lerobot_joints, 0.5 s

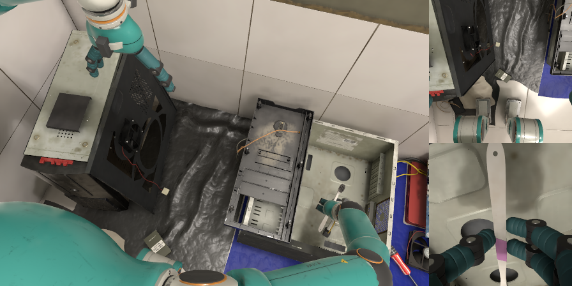R joints 66 70 -67 54 95 -21 -78, 542 -550 86, 28 -4 -96, 25 97 3, 8, tips 0 -12 145, 12 12 146, -12 12 146. L joints 142 44 -55 102 -76 114 3, 506 9 665, 0 0 -100, 0 -100 0, 126, tips 0 75 145, 12 -74 147, -12 -74 147. Torso joints 18. Camera 205 -245 1163, 39 12 -91, 29 -96 0
{"right_j1.pos": 65.9, "right_j2.pos": 70.3, "right_j3.pos": -67.4, "right_j4.pos": 53.6, "right_j5.pos": 95.3, "right_j6.pos": -20.9, "right_j7.pos": -78.4, "right_grip.pos": 6, "right_thumb_x.pos": 0.0, "right_thumb_y.pos": -12.4, "right_thumb_z.pos": 145.2, "right_index_x.pos": 11.5, "right_index_y.pos": 12.4, "right_index_z.pos": 146.2, "right_middle_x.pos": -11.5, "right_middle_y.pos": 12.4, "right_middle_z.pos": 146.1, "left_j1.pos": 141.7, "left_j2.pos": 44.3, "left_j3.pos": -54.6, "left_j4.pos": 101.8, "left_j5.pos": -76.1, "left_j6.pos": 113.8, "left_j7.pos": 3.2, "left_grip.pos": 100, "left_thumb_x.pos": 0.0, "left_thumb_y.pos": 75.1, "left_thumb_z.pos": 145.4, "left_index_x.pos": 11.5, "left_index_y.pos": -74.0, "left_index_z.pos": 146.6, "left_middle_x.pos": -11.5, "left_middle_y.pos": -74.0, "left_middle_z.pos": 146.6, "t1.pos": 17.6}

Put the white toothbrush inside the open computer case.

{"right_j1.pos": 65.1, "right_j2.pos": 58.4, "right_j3.pos": -59.4, "right_j4.pos": 35.6, "right_j5.pos": 103.2, "right_j6.pos": -23.0, "right_j7.pos": -97.3, "right_grip.pos": 0, "right_thumb_x.pos": 0.0, "right_thumb_y.pos": -6.2, "right_thumb_z.pos": 142.3, "right_index_x.pos": 11.5, "right_index_y.pos": 7.8, "right_index_z.pos": 144.4, "right_middle_x.pos": -11.5, "right_middle_y.pos": 7.7, "right_middle_z.pos": 144.3, "left_j1.pos": 141.7, "left_j2.pos": 44.3, "left_j3.pos": -54.6, "left_j4.pos": 101.8, "left_j5.pos": -76.1, "left_j6.pos": 113.8, "left_j7.pos": 3.2, "left_grip.pos": 100, "left_thumb_x.pos": 0.0, "left_thumb_y.pos": 75.1, "left_thumb_z.pos": 145.4, "left_index_x.pos": 11.5, "left_index_y.pos": -74.0, "left_index_z.pos": 146.6, "left_middle_x.pos": -11.5, "left_middle_y.pos": -74.0, "left_middle_z.pos": 146.6, "t1.pos": 17.6}
